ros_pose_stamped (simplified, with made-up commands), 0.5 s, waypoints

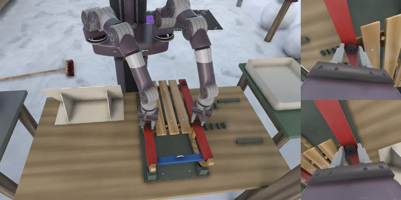R 523 53 179, 1 -1 -100, -25 -97 0, 40. L 524 315 182, 0 0 -100, -46 -89 0, 40. Base. Camera 1081 -28 994, -66 10 -74, 12 99 3
right_pose: {position: {x: 0.5233, y: 0.0529, z: 0.1787}, orientation: {x: 0.992, y: -0.125, z: 0.003, w: 0.002}}
right_gripper: {position: 0.0400}
left_pose: {position: {x: 0.5240, y: 0.3147, z: 0.1819}, orientation: {x: 0.972, y: -0.237, z: 0.001, w: 0.001}}
left_gripper: {position: 0.0401}
base: {forward: 0.0000, left: 0.0000, turn_left: 0.000}

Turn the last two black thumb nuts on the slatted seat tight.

right_pose: {position: {x: 0.5231, y: 0.0528, z: 0.1787}, orientation: {x: 0.872, y: -0.490, z: 0.002, w: 0.001}}
right_gripper: {position: 0.0201}
left_pose: {position: {x: 0.5238, y: 0.3145, z: 0.1815}, orientation: {x: 0.811, y: -0.585, z: 0.001, w: 0.000}}
left_gripper: {position: 0.0201}
base: {forward: 0.0003, left: 0.0003, turn_left: -0.001}
